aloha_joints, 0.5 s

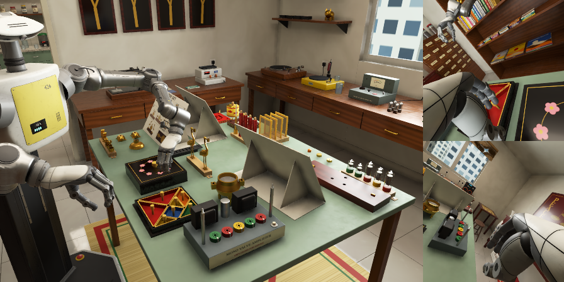R joints 24 97 -42 130 25 -20 67, 574 -347 311, 38 18 -91, 82 38 42, 27, tips 15 29 134, 25 72 136, 6 72 135, -11 73 131. L joints 50 68 -64 115 111 -46 -54, 512 186 117, -1 -15 -99, 6 99 -15, 43, tips 14 -21 134, 25 -80 136, 6 -80 136, -11 -81 131. Torso joints 800. Base. Camera 1044 -920 784, -25 88 -41, 96 27 -2
[0.870, 1.182, -1.112, 2.005, 1.937, -0.811, -0.941, 0.41, 0.014, -0.021, 0.134, 0.025, -0.080, 0.136, 0.006, -0.080, 0.136, -0.011, -0.081, 0.131, 0.415, 1.688, -0.726, 2.274, 0.429, -0.344, 1.165, 0.26, 0.015, 0.029, 0.134, 0.025, 0.072, 0.136, 0.006, 0.072, 0.135, -0.011, 0.073, 0.131, 0.800, 0.000, 0.000, 0.000]

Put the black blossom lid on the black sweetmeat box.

[0.663, 1.500, -1.123, 2.284, 1.814, -0.534, -0.804, 0.41, 0.014, -0.021, 0.134, 0.025, -0.080, 0.136, 0.006, -0.080, 0.135, -0.011, -0.080, 0.131, 0.420, 1.686, -0.731, 2.271, 0.433, -0.344, 1.160, 0.26, 0.015, 0.029, 0.134, 0.025, 0.072, 0.136, 0.006, 0.072, 0.135, -0.011, 0.073, 0.131, 0.800, 0.000, 0.000, 0.000]
